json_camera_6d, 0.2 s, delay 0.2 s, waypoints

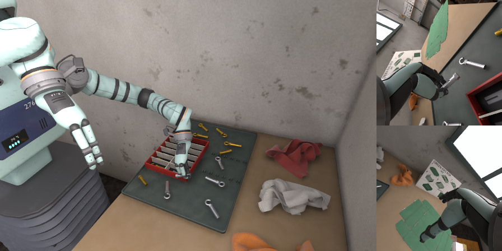R -192 44 409, 4 83 55, 68 38 -62, 81, tips 13 -10 103, 18 89 104, 3 90 105. L -4 168 757, 31 83 46, 22 -53 82, 6, tips 13 -28 104, 20 -47 105, 6 -47 105. Camera 1439, -4 -83 -56
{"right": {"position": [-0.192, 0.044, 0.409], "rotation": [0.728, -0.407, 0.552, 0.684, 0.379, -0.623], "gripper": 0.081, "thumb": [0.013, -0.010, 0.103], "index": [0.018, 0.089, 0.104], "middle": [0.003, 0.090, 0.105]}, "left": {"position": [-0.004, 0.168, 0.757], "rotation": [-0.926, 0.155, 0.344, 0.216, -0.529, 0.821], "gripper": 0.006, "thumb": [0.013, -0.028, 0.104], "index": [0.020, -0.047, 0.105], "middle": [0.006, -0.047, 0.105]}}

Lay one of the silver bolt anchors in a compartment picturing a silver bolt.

{"right": {"position": [-0.191, 0.045, 0.409], "rotation": [0.724, -0.412, 0.554, 0.689, 0.378, -0.619], "gripper": 0.081, "thumb": [0.013, -0.010, 0.103], "index": [0.018, 0.089, 0.104], "middle": [0.003, 0.090, 0.105]}, "left": {"position": [-0.029, 0.148, 0.789], "rotation": [-0.782, 0.313, 0.539, 0.353, -0.490, 0.797], "gripper": 0.000, "thumb": [0.015, -0.046, 0.098], "index": [0.018, -0.037, 0.102], "middle": [0.005, -0.039, 0.101]}}
